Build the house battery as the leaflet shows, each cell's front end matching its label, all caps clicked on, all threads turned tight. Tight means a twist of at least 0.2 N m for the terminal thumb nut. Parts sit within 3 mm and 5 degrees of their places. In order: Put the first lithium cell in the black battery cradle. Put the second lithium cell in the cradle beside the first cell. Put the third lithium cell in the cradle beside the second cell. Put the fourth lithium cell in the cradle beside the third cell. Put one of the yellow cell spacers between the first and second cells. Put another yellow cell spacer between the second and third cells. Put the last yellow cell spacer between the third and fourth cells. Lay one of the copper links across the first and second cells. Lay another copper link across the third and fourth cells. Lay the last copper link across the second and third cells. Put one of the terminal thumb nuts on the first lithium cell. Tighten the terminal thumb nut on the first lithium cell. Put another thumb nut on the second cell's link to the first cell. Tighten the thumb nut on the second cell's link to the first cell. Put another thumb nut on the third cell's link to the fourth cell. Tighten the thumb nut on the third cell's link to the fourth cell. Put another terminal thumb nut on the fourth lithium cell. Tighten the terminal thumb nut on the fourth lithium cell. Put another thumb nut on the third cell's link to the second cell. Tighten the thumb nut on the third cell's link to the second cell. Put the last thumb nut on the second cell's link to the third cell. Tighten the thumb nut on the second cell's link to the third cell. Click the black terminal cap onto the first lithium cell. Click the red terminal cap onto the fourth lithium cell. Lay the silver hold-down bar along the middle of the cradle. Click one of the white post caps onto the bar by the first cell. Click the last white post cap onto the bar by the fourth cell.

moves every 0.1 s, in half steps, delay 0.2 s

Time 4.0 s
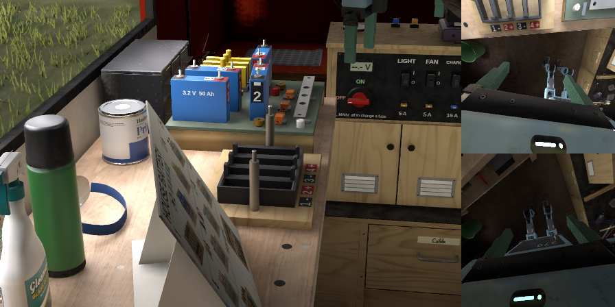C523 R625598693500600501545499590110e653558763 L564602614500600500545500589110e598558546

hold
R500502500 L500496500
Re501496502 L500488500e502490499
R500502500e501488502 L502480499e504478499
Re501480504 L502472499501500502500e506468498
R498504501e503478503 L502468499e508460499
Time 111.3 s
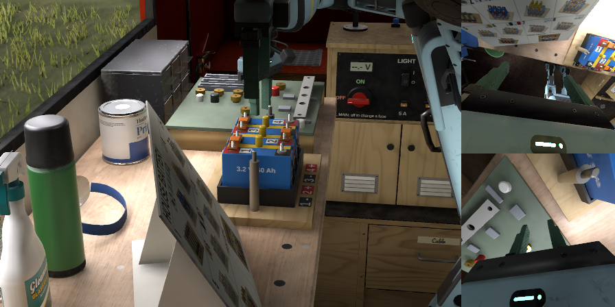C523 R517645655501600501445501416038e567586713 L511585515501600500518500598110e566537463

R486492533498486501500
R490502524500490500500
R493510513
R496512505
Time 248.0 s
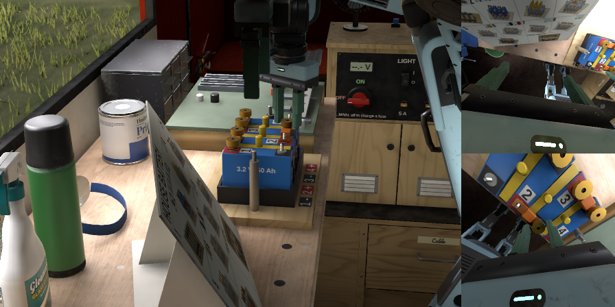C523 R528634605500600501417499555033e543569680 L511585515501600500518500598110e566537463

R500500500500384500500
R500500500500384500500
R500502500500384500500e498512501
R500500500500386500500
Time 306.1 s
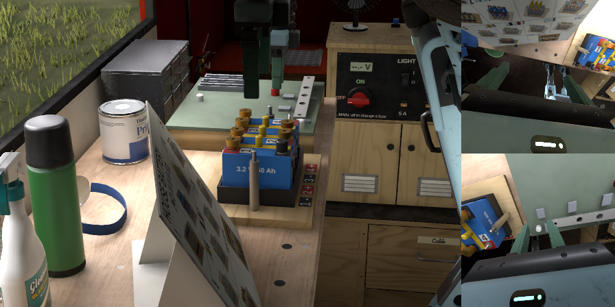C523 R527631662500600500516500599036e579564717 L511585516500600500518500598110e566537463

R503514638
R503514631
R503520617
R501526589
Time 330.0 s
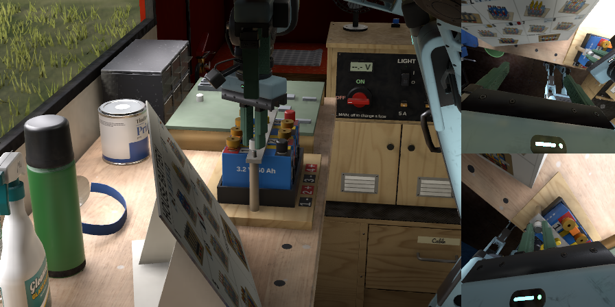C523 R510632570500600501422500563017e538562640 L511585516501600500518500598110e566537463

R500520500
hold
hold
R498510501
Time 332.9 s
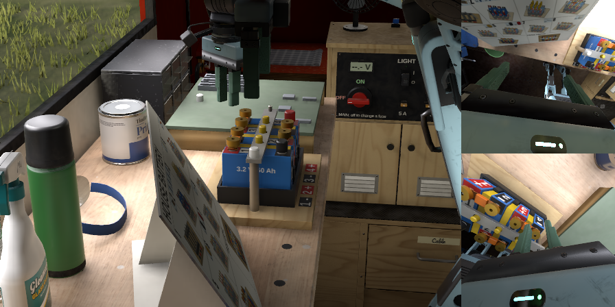C523 R498628624499600500438500578028e547559682 L511585516500600500518500598110e566536463

R469512634500518500500e530522554
R469516634500518500500e528522546
R467512635501518502500e522518536
R470516635502516499500e518522529
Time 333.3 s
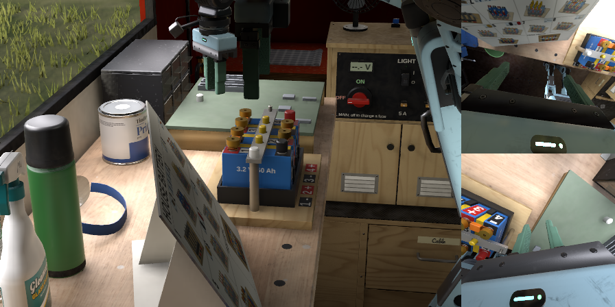C523 R491631653500600500449500586032e554563696 L511585515501600500518500598110e566537463

R469512634500516500500e512524521
R470518624501514502500e505526513
R474526610501512502500e496528505
R481536581
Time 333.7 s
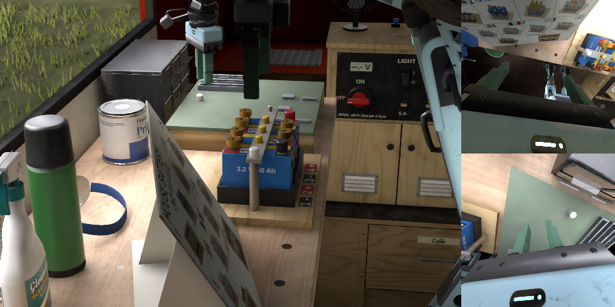C523 R484634682500600500460500592032e558568702 L511585515501600500518500598110e566537463

R487540546501504502500
R494538517
R497528504
R500516500502500499500
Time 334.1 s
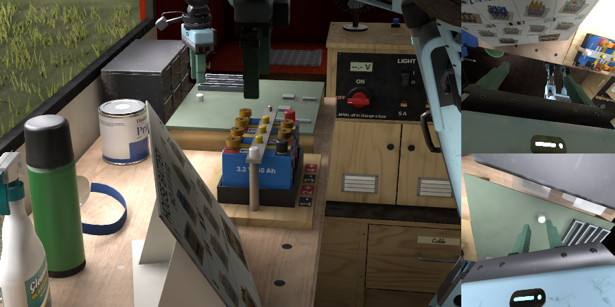C523 R480641700500600500465500594032e557574703 L511585516501600500518500598110e566537463

hold
hold
hold
hold
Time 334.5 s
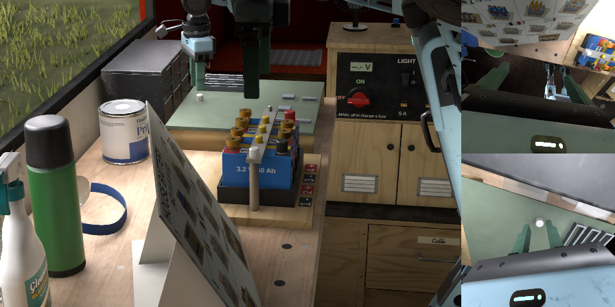C523 R480645701500600500465500594032e556577703 L511585515500600500518500598110e566537463

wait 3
R502508504
R506516506
R506528506
R504532503
R501528502
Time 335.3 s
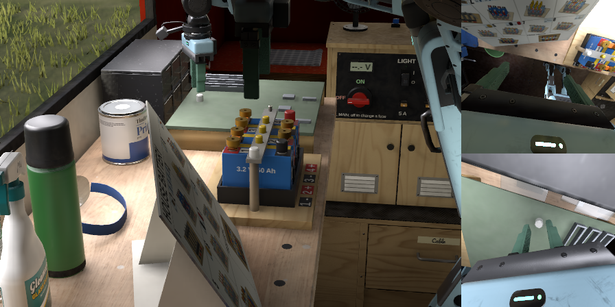C523 R481647701500600501465500594032e557577703 L511585515501600500518500598110e566537463

R500518500
R500510500
R500504500500500500468
hold
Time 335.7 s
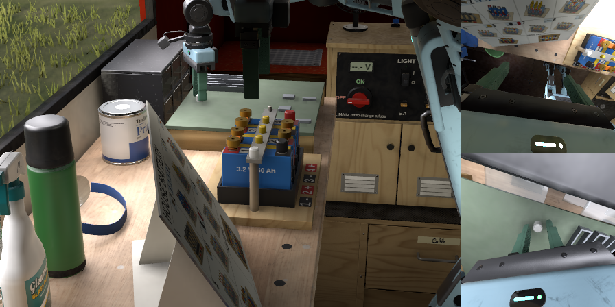C523 R481652702500600500465500594032e556580703 L511585516501600500518500598110e566537463

hold
hold
R500496500
R500486500
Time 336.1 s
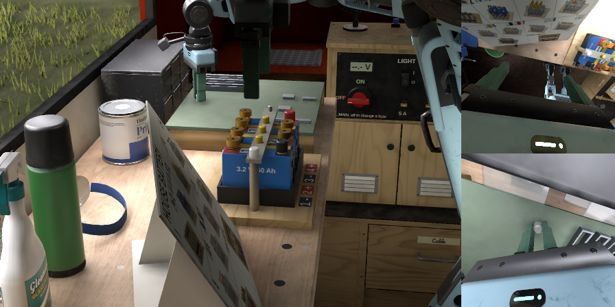C523 R481653702500600500465500594017e556580703 L511585515501600500518500598110e566537463

R502472499
R504448491e508466502
R513432477e513456507
R530436447500504500500e525454516
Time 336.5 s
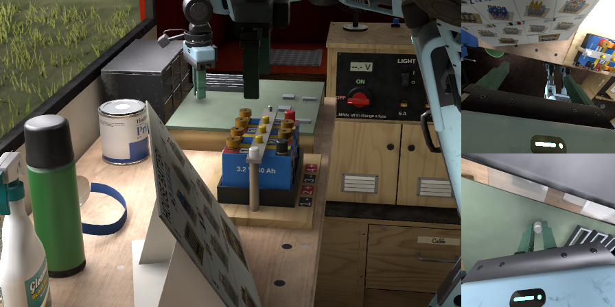C523 R481650702500600500466500594017e557579704 L511585516501600500518500598110e566537463

R549454416499508498500e531456519
R559464396500510500500
R564472387499512498500
R566474384499514498500
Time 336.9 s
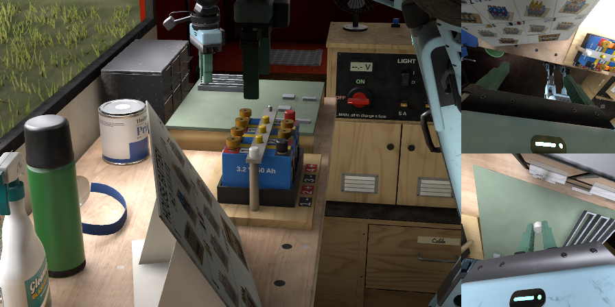C523 R487637691499600501468499595017e562569707 L511585516501600500518500598110e566537463

R566474384499514498500e504466491
R567474381499514498500e497462481
R567474381499514498500e491460475
R564476387500512500500
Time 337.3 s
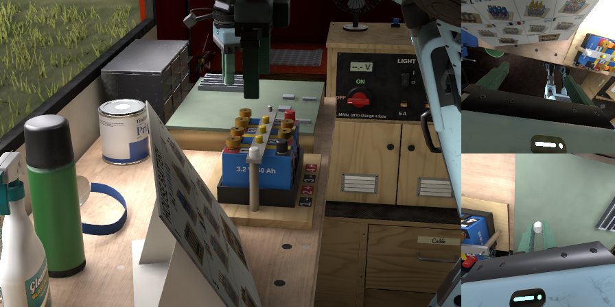C523 R501631667499600501477499597017e565562707 L511585516501600500518500598110e566537463

R559478396499510498500
R548480412499508498500
R537488434499506498500
R525496454500504500500
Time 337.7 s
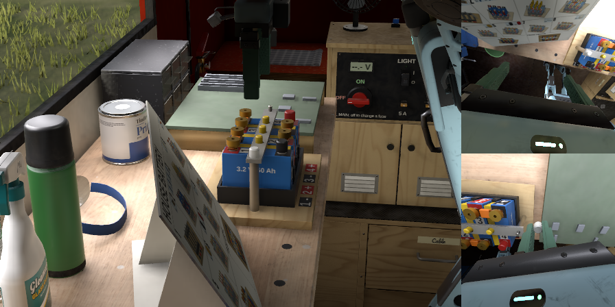C523 R514626643499600502486498599017e562555701 L511585515501600500518500598110e566537463

R516504471
R507510484498502501500
R502512495
R500508500499500498500
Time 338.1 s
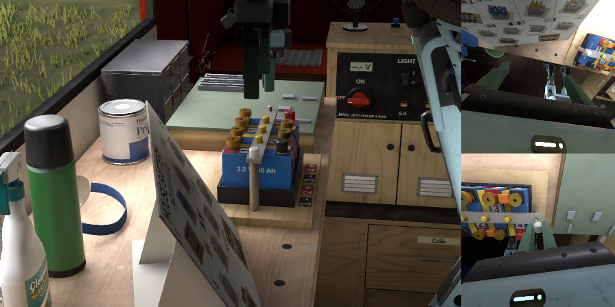C523 R520625632499600502490498599017e559552696 L511585515501600500518500598110e566537463

hold
hold
hold
hold
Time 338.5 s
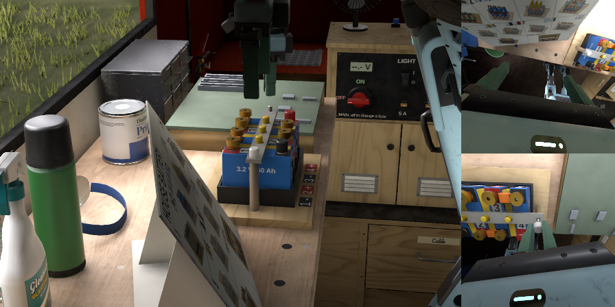C523 R520626632500600501490499599017e559553696 L511585515501600500518500598110e566537463

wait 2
R501512502e501494497
R503522501e497504499
R502526499e494512501
R503528501e492516502
R498522501499500503500e497506499
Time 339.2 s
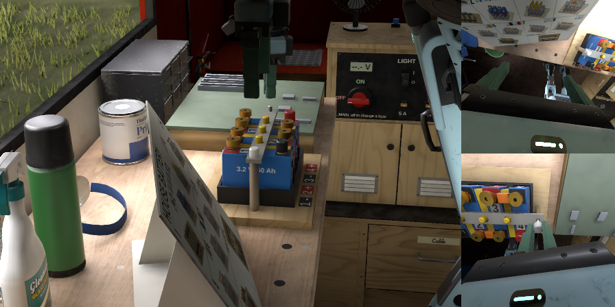C523 R521628632500600501490499599017e559553695 L511585516500600500518500598110e566536463

R500528500
R500524500
R500520500
R501516502
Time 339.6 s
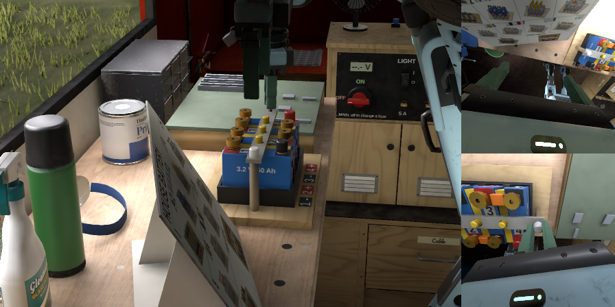C523 R521634632499600501490499599017e557555695 L511585515501600500518500598110e566537463

hold
R501510502
R501504502
R501500502
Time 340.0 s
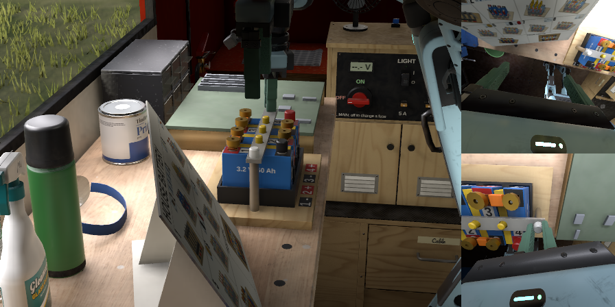C523 R521635632498600501490499599017e557556695 L511585515500600500518500598110e566537463

R500494500
hold
hold
R498494501500500500511
